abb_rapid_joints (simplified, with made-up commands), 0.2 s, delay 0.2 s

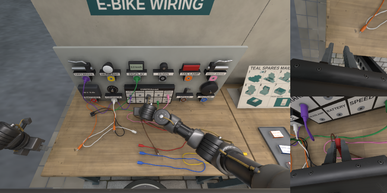R joints 31 4 -57 76 -13 -59 -110, 578 34 874, 54 24 -80, 11 -97 -21, 13. L joints 50 82 -82 119 -57 -22 -67, 322 490 952, 10 -1 -99, -10 -99 0, 28. Torso joints 905. Base. Head 0 52. Camera 126 0 1594, 62 0 -78, 0 -100 0
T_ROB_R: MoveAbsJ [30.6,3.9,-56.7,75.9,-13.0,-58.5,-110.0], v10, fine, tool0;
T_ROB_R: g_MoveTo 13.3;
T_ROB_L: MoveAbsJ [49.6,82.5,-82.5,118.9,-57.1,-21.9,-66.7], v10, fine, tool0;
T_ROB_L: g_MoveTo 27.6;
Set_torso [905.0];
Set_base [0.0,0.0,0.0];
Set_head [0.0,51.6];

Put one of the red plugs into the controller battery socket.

T_ROB_R: MoveAbsJ [35.6,-1.7,-57.2,58.3,-6.3,-50.5,-110.9], v400, fine, tool0;
T_ROB_R: g_MoveTo 0.3;
T_ROB_L: MoveAbsJ [49.5,82.5,-82.5,118.9,-57.0,-21.9,-66.7], v10, fine, tool0;
